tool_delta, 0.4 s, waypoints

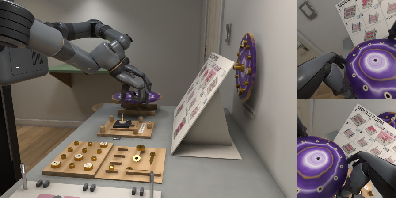R -51 251 916, 0 99 12, 100 1 -9, 54, tips 15 -1 124, 28 94 125, 6 44 73, -13 40 65. L -51 250 1115, 2 99 -12, -99 0 -12, 80, tips 14 1 124, 28 -96 125, 6 -95 125, -17 -96 121. Base. Camera 313, 0 25 97, 100 0 0

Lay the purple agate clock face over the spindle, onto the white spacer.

R434478482498501511482t501505501i499494501m500500495r500500496 L573514499499500513483t503495501i500505501m500501500r500500500 B500500500
